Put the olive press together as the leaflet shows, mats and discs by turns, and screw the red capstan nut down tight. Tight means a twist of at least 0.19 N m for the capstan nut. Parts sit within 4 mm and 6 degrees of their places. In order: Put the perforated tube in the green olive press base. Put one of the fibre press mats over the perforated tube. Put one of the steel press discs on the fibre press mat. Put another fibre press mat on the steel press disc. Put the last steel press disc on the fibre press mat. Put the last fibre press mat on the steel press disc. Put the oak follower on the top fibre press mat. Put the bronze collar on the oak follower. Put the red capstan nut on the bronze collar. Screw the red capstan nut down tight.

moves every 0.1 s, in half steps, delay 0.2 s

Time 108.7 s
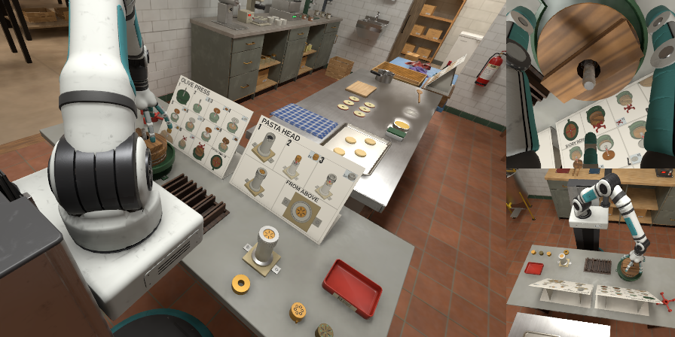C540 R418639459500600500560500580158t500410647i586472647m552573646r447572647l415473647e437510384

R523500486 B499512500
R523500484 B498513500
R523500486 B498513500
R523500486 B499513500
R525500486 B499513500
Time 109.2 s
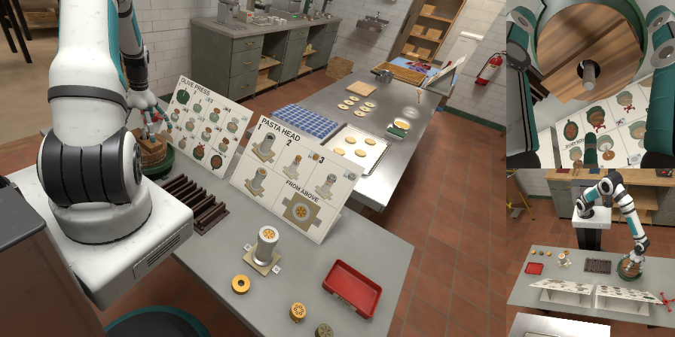C540 R418639459500600500560500580158t500410647i586472647m552573646r447572647l415473647e435509385

R527500484 B499514500
R526500482 B498514500
R527500484 B498515500
R528500482 B498515500
R527500484 B499515500
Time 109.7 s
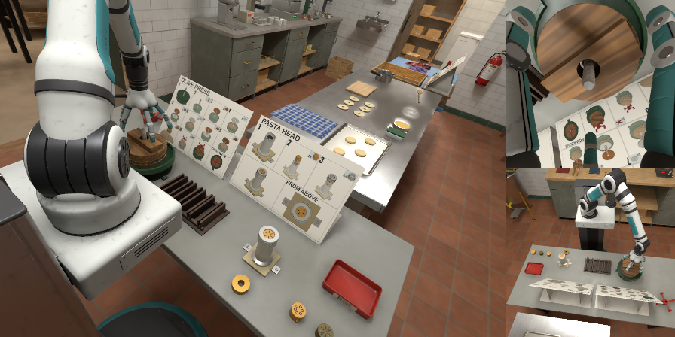C540 R418639459500600500560500580158t500410647i586472647m552573646r447572647l415473647e432506386

R528502482 B499515500
R532500483 B498516500
R530500482 B498516500
R528500482 B498516500
R532502483 B498516500
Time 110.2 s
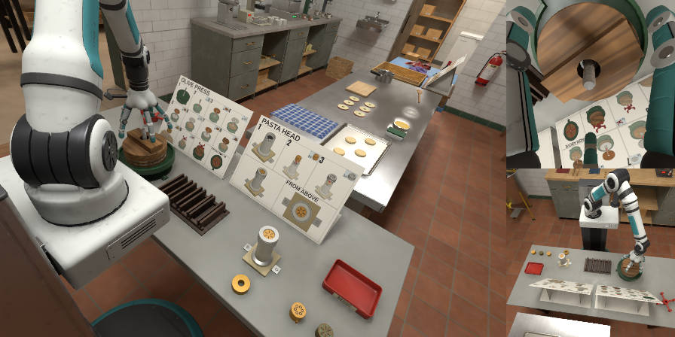C540 R418639459500600500560500580158t500410647i586472647m552573646r447572647l415473647e428504388

R532500483 B498517500
R530500480 B498517500
R530500480 B498517500
R532502481 B498517500
R534502481 B499518500
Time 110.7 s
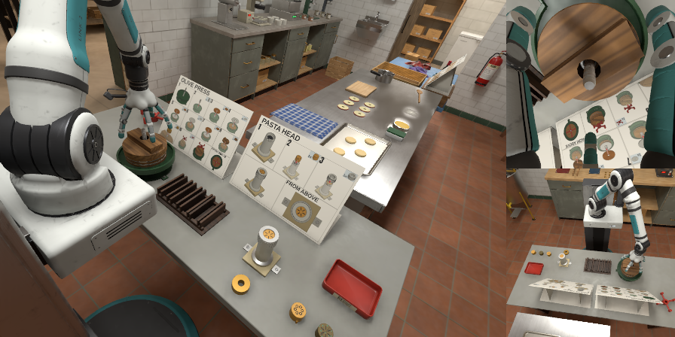C540 R418639459500600500560500580158t500410647i586472647m552573646r447572647l415473647e423502390

R532500483 B499518500
R532500483 B498518500
R532500481 B498517500
R532500479 B498518500
R534500481 B498518500
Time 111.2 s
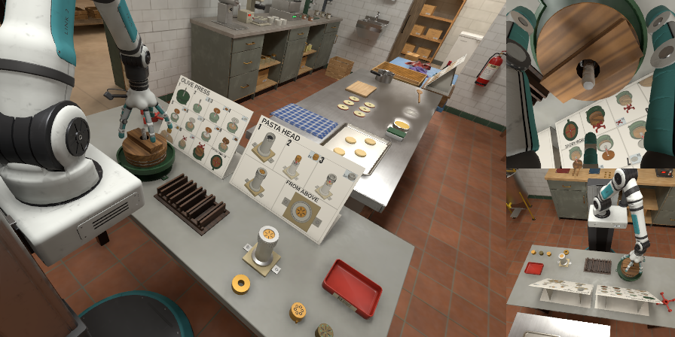C540 R418639459500600500560500580158t500410647i586472647m552573646r447572647l415473647e419500392

R532502483 B498518500
R532502481 B498518500
R534500481 B498518500
R534500481 B498518500
R532500479 B498518500
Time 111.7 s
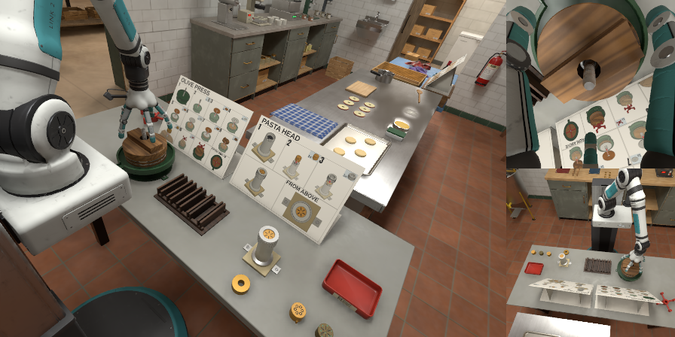C540 R418639459500600500560500580158t500410647i586472647m552573646r447572647l415473647e414498394

R532500481 B498518500
R532502481 B498518500
R534502481 B498518500
R532500481 B498518500
R532500483 B498517500
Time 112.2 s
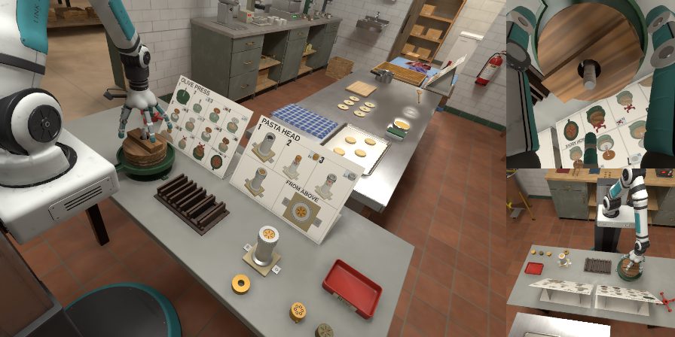C540 R418639458500600500560500580158t500410647i586472647m552573646r447572647l415473647e409497396

R532502481 B498517500
R532502481 B498517500
R530500482 B498518500
R530500482 B498517500
R532502483 B499517500
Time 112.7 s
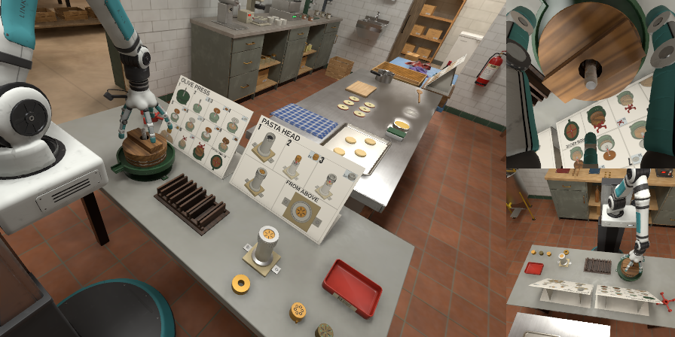C540 R418639458500600500560500580158t500410647i586472647m552573646r447572647l415473647e404496398

R532502481 B499517500
R530500482 B498517500
R528500482 B498516500
R528500482 B498516500
R529502484 B498516500
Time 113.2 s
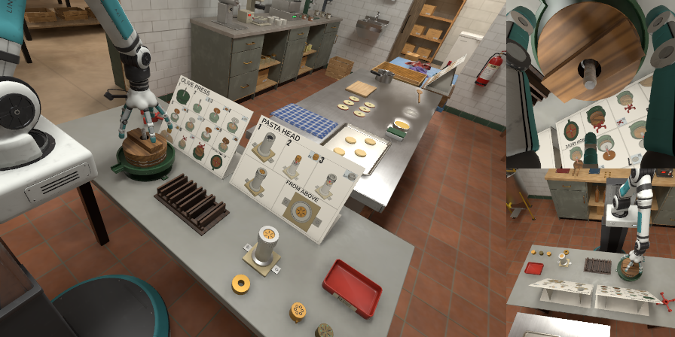C540 R418639459500600500560500580158t500410647i586472647m552573646r447572647l415473647e399495400

R527500484 B498515500
R527500484 B499515500
R527500484 B499515500
R525502484 B498515500
R523502484 B498514500
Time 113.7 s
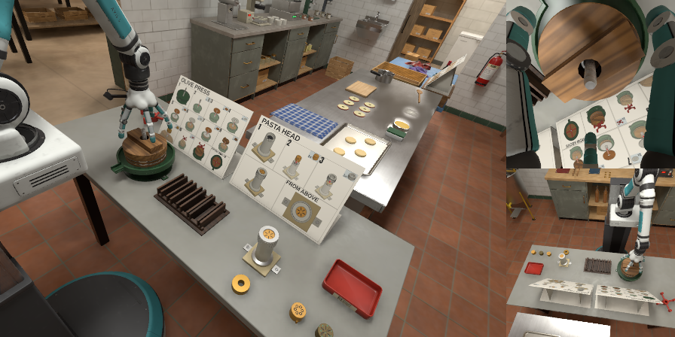C540 R418639458500600500560500580158t500410647i586472647m552573646r447572647l415473647e395495402

R523502484 B499513500
R525502486 B499513500
R525502486 B498513500
R523500486 B498513500
R521500486 B499513500
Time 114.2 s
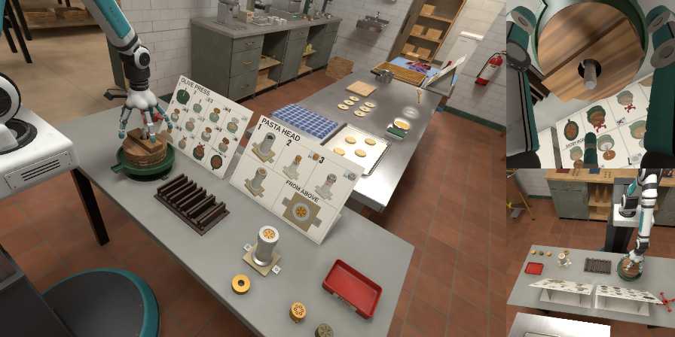C540 R419639459500600500560500580158t500410647i586472647m552573646r447572647l415473647e391495405

R521500488 B499512500
R519502488 B499511500
R519502488 B499511500
R519502488 B499511500
R517500489 B499510500
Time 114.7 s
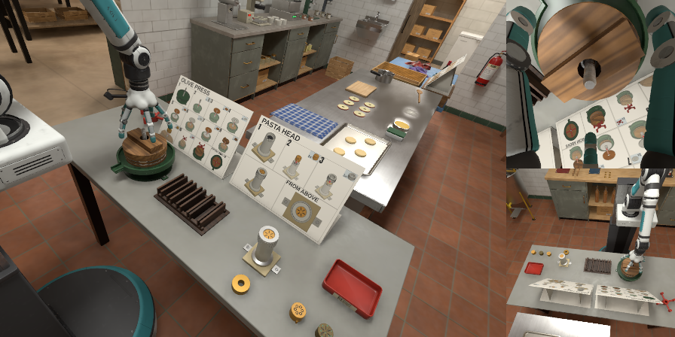C540 R418639458500600500560500580158t500410647i586472647m552573646r447572647l415473647e387495406

R517500489 B499510500
R517500489 B499509500
R515502489 B499509500
R515502489 B499508500
R515502491 B499508500
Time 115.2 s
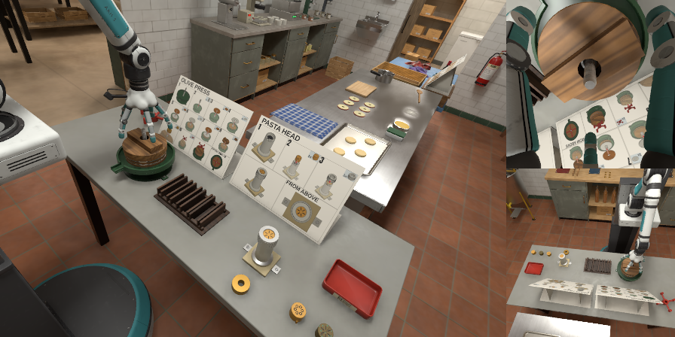C540 R418639459500600500560500580158t500410647i586472647m552573646r447572647l415473647e384495408

R513500493 B499507500
R511500493 B499507500
R511500493 B499506500
R511502493 B499505500
R510502495 B500505500
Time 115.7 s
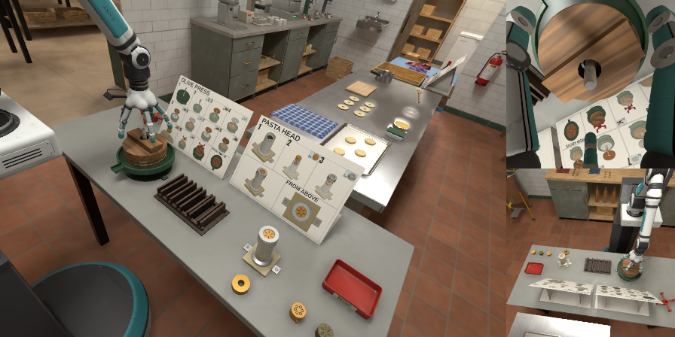C540 R418639458500600500560500580158t500410647i586472647m552573646r447572647l415473647e382495409

R508500495 B500505500
R506500495 B500504500
R506500495 B499503500
R506502495 B499503500
R504502496 B500503500
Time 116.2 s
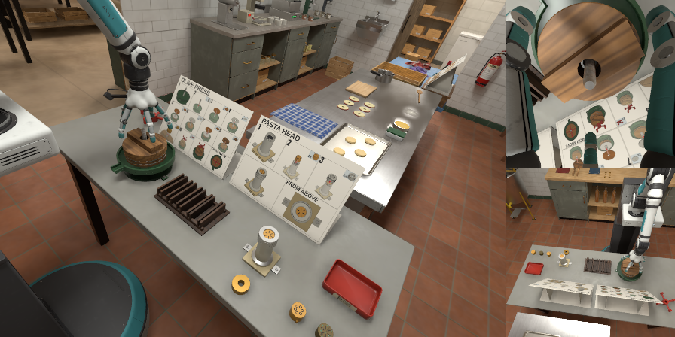C540 R418639459500600500560500580158t500410647i586472647m552573646r447572647l415473647e381495410

hold
R502500498 B500501500
hold
hold
hold
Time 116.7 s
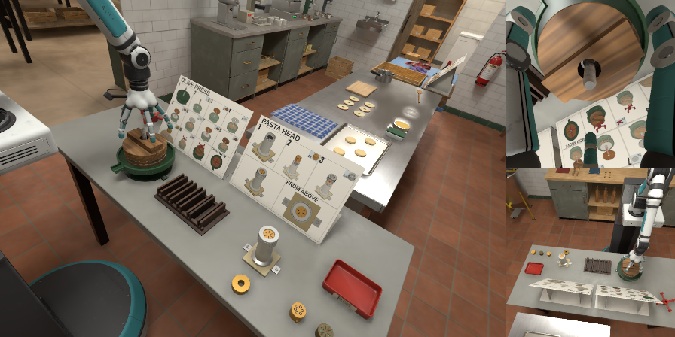C540 R418639458500600500560500580158t500410647i586472647m552573646r447572647l415473647e380495411

R505500486500504500500t500501500i499501500m499499500r501500500l501500500
R513498469500508500500t500505500i495502500m497496500r503497500l504501500
R525496442500514500500t500508500i492502500m495493500r504494500l507502500
R537496419500520500500t500510500i491503500m495492500r505492500l509503500
R549494398500526500500t500510500i491503500m494492500r506492499l509503499
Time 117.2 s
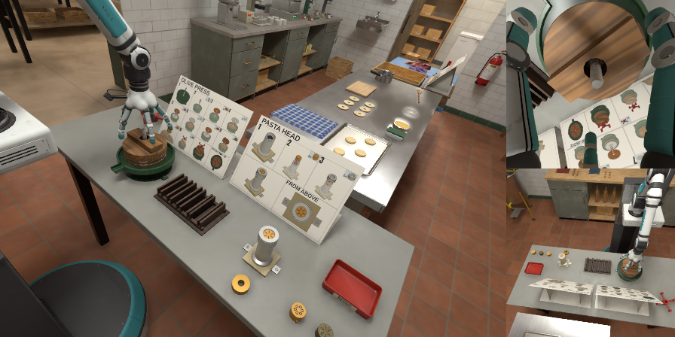C540 R420639456500600500562500578158t500412647i584473647m551571647r449571647l417473647e380495409

R556494386500530500500t500507500i490503500m494492500r506492499l510503499
R562496383498532500500t500506500i490503500m494491500r506492500l510503500
R566496385498530500500t500505500i490503500m494491500r506492500l510503500
R568498387498530500500t500506500i490503500m494491500r506491500l510503500
R570498387498532498500t500507500i490503500m493491500r506491500l510503500
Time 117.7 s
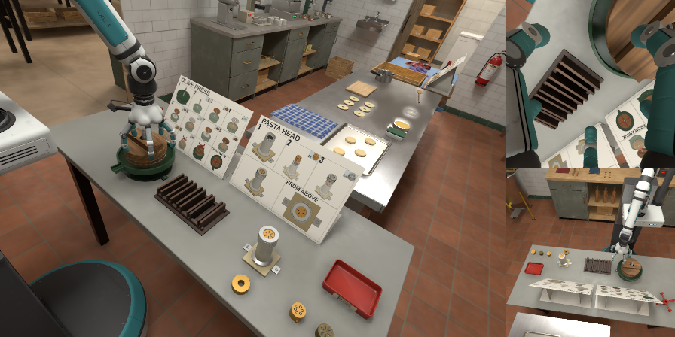C540 R433637429499600501579500561129t500426647i568478647m542558647r458558647l432478647e383492397

R573500390498532498500t500508500i489503500m493491500r506491500l511503500
R579502392498530500500t500508500i489504500m493491500r507491500l511504500
R581504394498530500500t500508500i496502500m497496500r503496500l505502500
R583506396498532500500t500508500i496502500m498496500r503496500l504502500
R586508401496532498500t500509500i497501500m499498500r502497500l503501500
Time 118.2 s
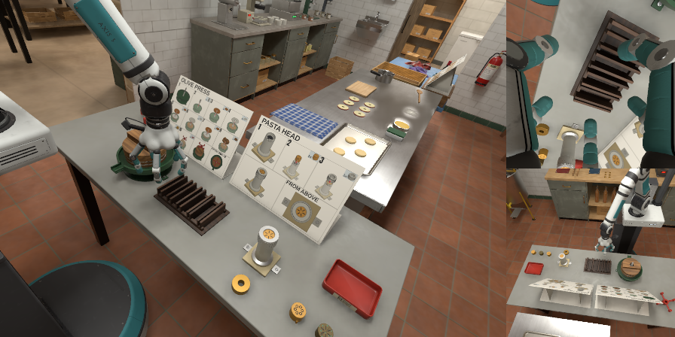C540 R452636400500600501593500536099t500438647i553483647m532544647r467545647l448483647e391493386

R588512403496532500500t500504500
R590514405498532500500t500505500
R592518405498530500500t500504499i493502499m496495499r504495499l506502499
R594522409498530498500t500501500i499500500m499500500r501500500l501500500
R595528414498530498500t500501500m500501500r500501500
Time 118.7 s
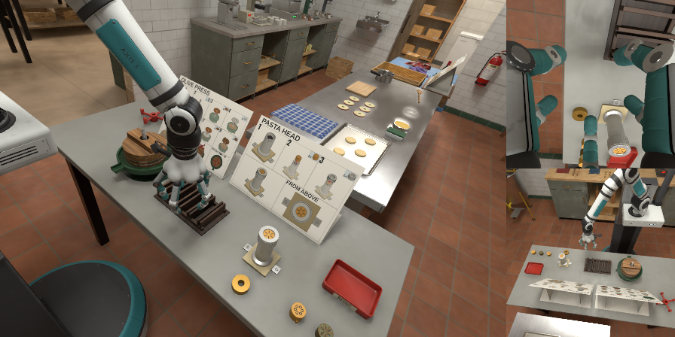C540 R475639373499600501600501508086t500448647i549484647m530541647r470541647l452485647e406502376

R597536420498528498500i502499500
R596546426498522498500r499501500
R592560433500512498500l499500500
R585572441
R568582455
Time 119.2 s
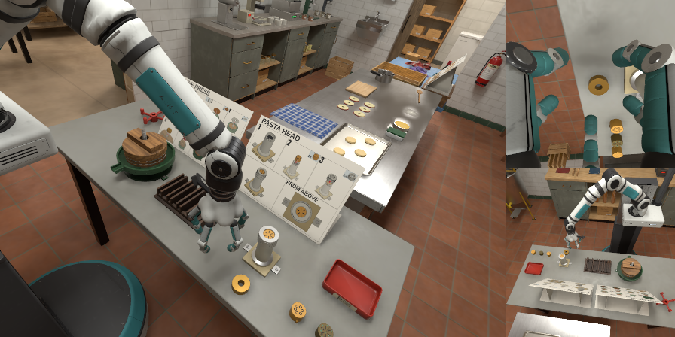C540 R500647351500600500598500482083t500450647i547485647m529540646r471540647l453485647e423519365

R550582472498500498500
R531564485
R517540493
R506518499
hold
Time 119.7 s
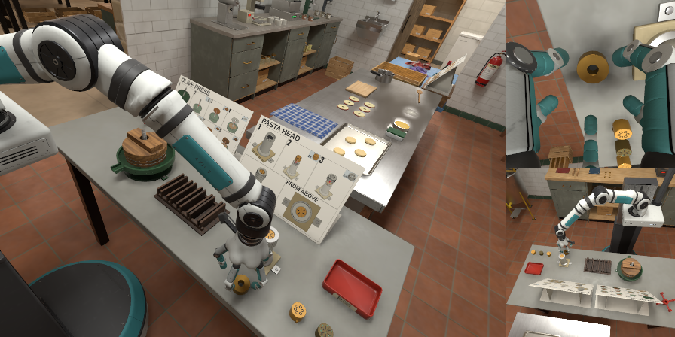C540 R517666340499600500598501480083t500451647i547485647m529540646r471540647l453485647e436545359

hold
hold
hold
hold
R496502504
hold
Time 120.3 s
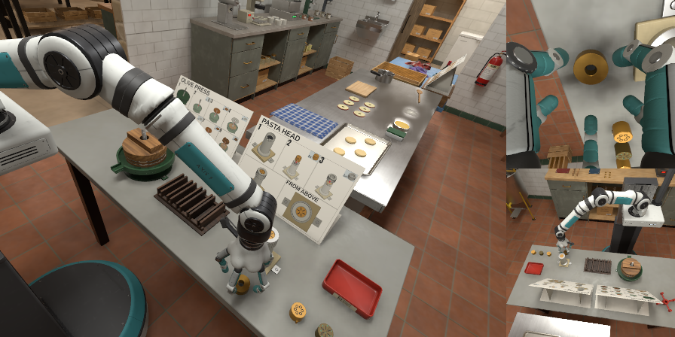C540 R518668339500600500598500481083t500451647i547485647m529540646r471540647l453485647e437547359

hold
hold
R498508500t500504500i497501500m498497500r502497500l504501500
R498518500t500505500i495502500m497496500r503496500l505501500
R498532500t500506500r503496500l505501500
R500542500t500506500i495502500m497496500r503496500l505502500
